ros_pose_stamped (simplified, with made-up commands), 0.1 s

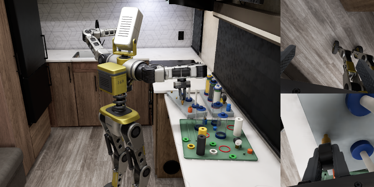R 398 -196 92, -11 -22 -97, 88 -48 1, 18. L 359 395 295, 0 0 -100, 0 -100 0, 110. Base. Camera -1020 -1314 862, 62 69 -38, 74 -67 -1
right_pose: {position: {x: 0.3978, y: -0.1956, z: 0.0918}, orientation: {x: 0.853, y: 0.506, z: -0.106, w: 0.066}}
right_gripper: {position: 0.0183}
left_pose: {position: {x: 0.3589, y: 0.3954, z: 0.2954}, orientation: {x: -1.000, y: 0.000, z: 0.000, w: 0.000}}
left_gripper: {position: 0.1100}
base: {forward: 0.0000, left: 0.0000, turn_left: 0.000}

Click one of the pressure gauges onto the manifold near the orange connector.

right_pose: {position: {x: 0.3978, y: -0.1956, z: 0.0825}, orientation: {x: 0.853, y: 0.506, z: -0.105, w: 0.066}}
right_gripper: {position: 0.0091}
